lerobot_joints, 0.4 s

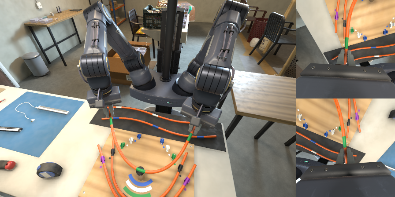R joints -5 29 13 80 -26 79 -5, 506 -168 167, 0 0 -100, 47 -88 0, 8. L joints -26 30 -19 79 -11 76 -10, 509 163 167, 0 0 -100, -39 -92 0, 8. Torso joints 398. Base. Camera 833 71 599, -71 -17 -68, -22 97 -1
{"right_j1.pos": -5.1, "right_j2.pos": 29.0, "right_j3.pos": 12.8, "right_j4.pos": 80.0, "right_j5.pos": -25.9, "right_j6.pos": 78.9, "right_j7.pos": -4.9, "right_grip.pos": 8, "left_j1.pos": -26.4, "left_j2.pos": 30.3, "left_j3.pos": -18.8, "left_j4.pos": 79.2, "left_j5.pos": -10.8, "left_j6.pos": 75.6, "left_j7.pos": -10.1, "left_grip.pos": 8, "t1.pos": 397.9, "forward.pos": 0.0, "left.pos": 0.0, "turn_left.pos": 0.0}

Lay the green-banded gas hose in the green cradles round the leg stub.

{"right_j1.pos": -10.3, "right_j2.pos": 39.1, "right_j3.pos": 8.4, "right_j4.pos": 77.5, "right_j5.pos": -26.2, "right_j6.pos": 71.8, "right_j7.pos": 17.8, "right_grip.pos": 0, "left_j1.pos": -28.6, "left_j2.pos": 41.0, "left_j3.pos": -21.4, "left_j4.pos": 76.6, "left_j5.pos": -6.1, "left_j6.pos": 68.5, "left_j7.pos": 3.5, "left_grip.pos": 0, "t1.pos": 398.2, "forward.pos": 0.1, "left.pos": 0.1, "turn_left.pos": 0.0}
